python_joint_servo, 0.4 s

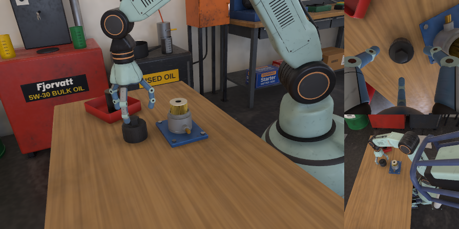R joints 27 14 97 5 59 -150, 416 -216 99, 0 -1 -100, -51 86 -1, 105, tips 0 -61 147, 52 30 147, -53 30 147. Torso joints 182. Base. Camera 575 506 427, -33 -83 -44, -91 41 -8
arm.servo_j([0.478, 0.248, 1.693, 0.088, 1.034, -2.624])
arm.gripper.move(0.105)
arm.move_thumb(0.000, -0.061, 0.147)
arm.move_index(0.052, 0.030, 0.147)
arm.move_middle(-0.053, 0.030, 0.147)
torso.move(0.182)
base.move(0.000, 0.000, 0.000)

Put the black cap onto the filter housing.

arm.servo_j([0.480, 0.251, 1.707, 0.098, 1.013, -2.632])
arm.gripper.move(0.103)
arm.move_thumb(0.000, -0.057, 0.147)
arm.move_index(0.050, 0.029, 0.147)
arm.move_middle(-0.050, 0.029, 0.147)
